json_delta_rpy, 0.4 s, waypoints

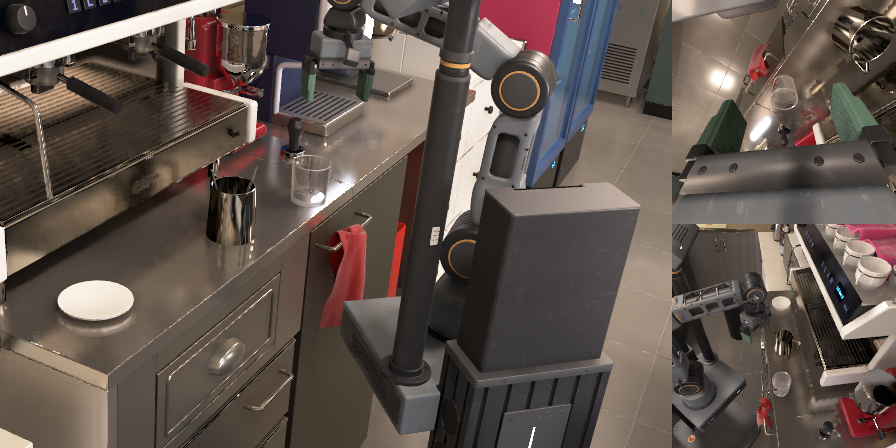R 246 231 1291, 0 2 -100, -2 100 2, 94. Camera -1262 806 1823, 83 -33 -44, -32 -94 10

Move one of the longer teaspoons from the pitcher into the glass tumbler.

{"arm": {"position": {"x": 8.1, "y": 68.0, "z": -63.0}, "rotation": {"roll": 8.4, "pitch": -0.5, "yaw": 7.9}, "grip": 0.38}}
